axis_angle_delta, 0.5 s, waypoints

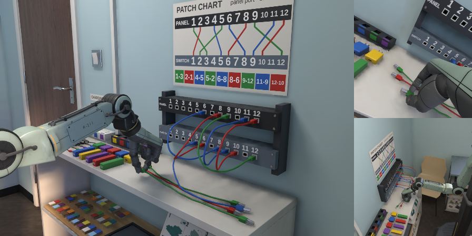R 152 558 41, -13 3 -99, 37 93 -2, 1, tips 19 42 148, 21 70 150, 8 54 76, -14 51 68. Base. Camera 698 -254 411, -45 87 -20, 89 45 0

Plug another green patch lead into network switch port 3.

position: 2.3 1.8 3.5; rotation: -0.10 0.01 -1.00 31.0; gripper: 0.0; thumb: 0.1 1.2 -0.4; index: 0.1 -1.2 -0.4; middle: 0.0 0.0 0.0; ring: 0.0 0.0 0.0
base: 0.0 0.0 0.0
